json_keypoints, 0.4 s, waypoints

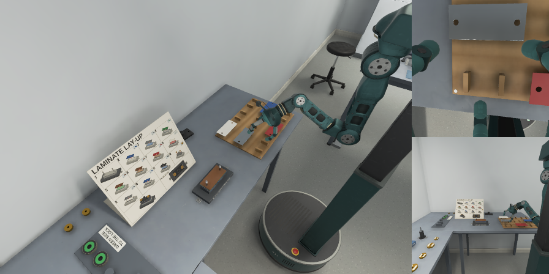R 375 189 102, 35 23 -91, -26 -91 -33, 102, tips 0 -59 153, 51 30 153, -51 30 152. Base. Camera -84 947 934, 52 -46 -72, -66 -75 -1
{"arm": {"points": [333.1, 161.8, 211.5, 390.2, 244.8, 122.2, 359.0, 133.9, 82.4], "thumb": [0.0, -59.1, 152.8], "index": [51.4, 29.7, 152.9], "middle": [-51.2, 29.6, 152.1]}, "base": [0.0, 0.0, 0.000]}

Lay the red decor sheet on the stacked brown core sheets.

{"arm": {"points": [378.1, 51.3, 186.5, 399.4, 110.0, 67.1, 360.9, -6.3, 65.9], "thumb": [0.0, -59.3, 152.8], "index": [51.6, 30.0, 152.9], "middle": [-52.0, 29.7, 152.8]}, "base": [-0.1, 0.0, 0.000]}
